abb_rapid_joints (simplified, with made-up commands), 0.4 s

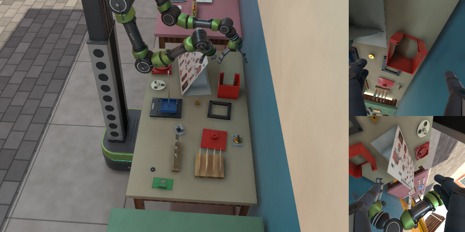R joints 6 8 120 28 -101 -146, 483 -129 361, -21 65 -73, -92 13 37, 112, tips 0 -65 145, 12 64 146, -12 64 146. L joints -16 28 69 -3 -59 -145, 677 8 206, -2 -32 -95, 98 19 -9, 126, tips 0 87 138, 12 -86 140, -12 -86 140. Torso joints 752. Base. Camera 446 -1692 1538, -5 67 -74, 100 8 0
T_ROB_R: MoveAbsJ [6.4,8.4,120.2,27.9,-101.5,-146.1], v10, fine, tool0;
T_ROB_R: g_MoveTo 111.8;
T_ROB_R: Set_thumb [0.0,-64.7,145.0];
T_ROB_R: Set_index [11.5,64.1,146.1];
T_ROB_R: Set_middle [-11.5,64.1,146.5];
T_ROB_L: MoveAbsJ [-16.2,27.8,69.3,-3.3,-58.6,-145.1], v10, fine, tool0;
T_ROB_L: g_MoveTo 126.1;
T_ROB_L: Set_thumb [0.0,87.1,138.3];
T_ROB_L: Set_index [11.5,-85.5,139.6];
T_ROB_L: Set_middle [-11.5,-85.5,139.6];
Set_torso [751.6];
Set_base [0.0,0.0,0.0];

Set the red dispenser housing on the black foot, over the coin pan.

T_ROB_R: g_MoveTo 112.1;
T_ROB_R: Set_index [11.5,64.5,146.2];
T_ROB_R: Set_middle [-11.5,64.5,146.4];
T_ROB_L: MoveAbsJ [-17.9,28.1,58.4,3.9,-43.7,-159.8], v150, fine, tool0;
T_ROB_L: Set_thumb [0.0,86.7,138.2];
T_ROB_L: Set_index [11.5,-85.8,139.5];
T_ROB_L: Set_middle [-11.5,-85.8,139.5];
Set_base [-0.1,-0.1,0.0];
